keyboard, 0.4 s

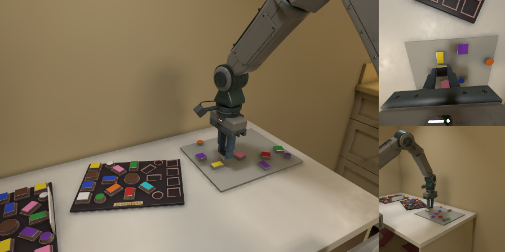R 102 417 666, -1 100 -1, -48 0 88, 27. Base. Camera 469, 0 45 89, 100 1 0

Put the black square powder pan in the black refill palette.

> a75 r1 s43 e11 x5
